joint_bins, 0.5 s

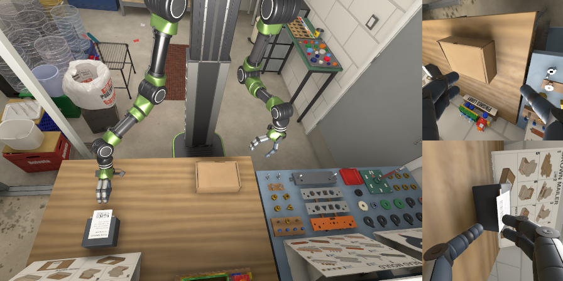R joints 45 13 63 22 -56 -51, 576 -544 882, 92 -5 -38, 38 -2 93, 28, tips 0 -23 145, 12 22 147, -12 22 147. L joints 10 -15 121 -5 -83 -102, 440 215 985, 30 -52 -80, 23 86 -46, 91, tips 0 51 146, 12 -58 147, -12 -58 147. Torso joints 767. Base. Camera 921 -222 1853, -54 18 -82, 14 98 12

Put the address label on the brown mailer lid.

120 138 112 127 136 134 57 128 128 128 128 128 128 128 128 128 128 128 128 128 128 128 184 128 128 128 128 128 128 128 128 128 128 128 128 128
